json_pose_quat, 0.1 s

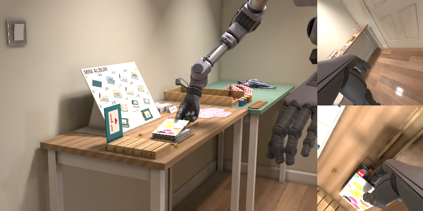R 262 -510 62, 79 53 -30, -18 -26 -95, 12, tips 15 33 125, 22 60 125, 5 60 125, -11 40 62, -27 38 57. L 593 425 239, 0 0 -100, -100 0 0, 96, tips 15 12 123, 26 -105 124, 5 -106 125, -16 -106 122, -40 -102 103. Base. Camera 1124 891 439, -47 -86 -19, -88 48 1
{"right": {"position": [0.262, -0.510, 0.062], "rotation": [0.505, -0.731, 0.338, -0.310], "gripper": 0.012, "thumb": [0.015, 0.033, 0.125], "index": [0.022, 0.060, 0.125], "middle": [0.005, 0.060, 0.125], "ring": [-0.011, 0.040, 0.062], "little": [-0.027, 0.038, 0.057]}, "left": {"position": [0.593, 0.425, 0.239], "rotation": [0.000, -0.707, 0.707, 0.000], "gripper": 0.096, "thumb": [0.015, 0.012, 0.123], "index": [0.026, -0.105, 0.124], "middle": [0.005, -0.106, 0.125], "ring": [-0.016, -0.106, 0.122], "little": [-0.040, -0.102, 0.103]}, "base": [0.000, 0.000, 0.000]}

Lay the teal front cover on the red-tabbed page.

{"right": {"rotation": [0.505, -0.731, 0.343, -0.303], "ring": [-0.011, 0.040, 0.066], "little": [-0.027, 0.038, 0.059]}}
